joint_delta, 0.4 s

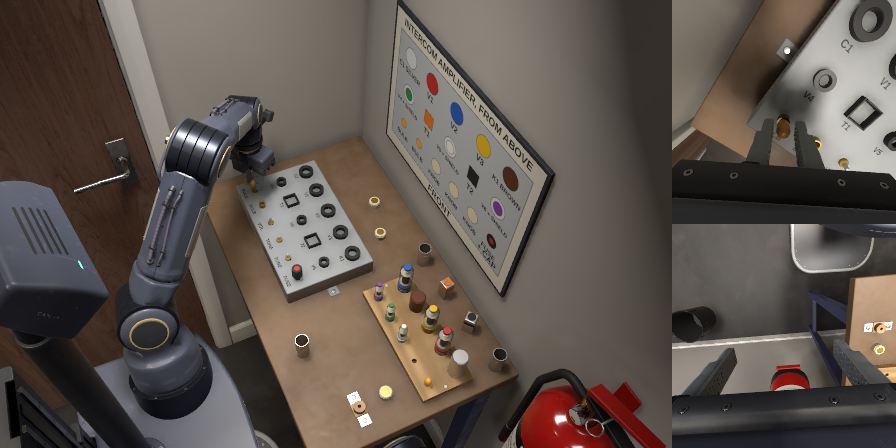R joints -19 -7 -18 107 -22 80 4, 330 -300 222, 0 0 -100, -3 100 0, 110. L joints -2 31 -63 89 18 60 154, 368 528 78, 0 0 -100, 57 -82 0, 23. Torso joints 495. Camera 166 -464 1224, 23 56 -80, 92 -39 0

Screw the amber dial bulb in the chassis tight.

L500501499500502500508492
